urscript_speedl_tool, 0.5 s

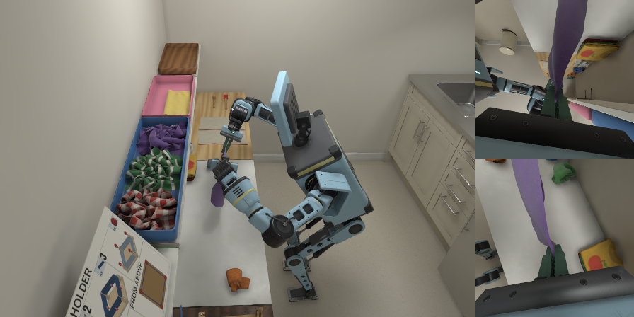R -50 1074 1417, -37 83 -43, -93 -34 14, 3. L -45 996 1215, -2 53 84, -99 -15 7, 3. Base. Camera 1348, 1 62 78, 100 -2 0

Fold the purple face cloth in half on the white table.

speedl(in_tool([0.006, 0.040, -0.037, -0.22, -0.30, -0.16]), a=5) # right
rq_move(244) # right
speedl(in_tool([0.054, 0.015, 0.006, -0.10, -0.50, -0.07]), a=5) # left
rq_move(244) # left
set_base([0.000, 0.000, 0.000])
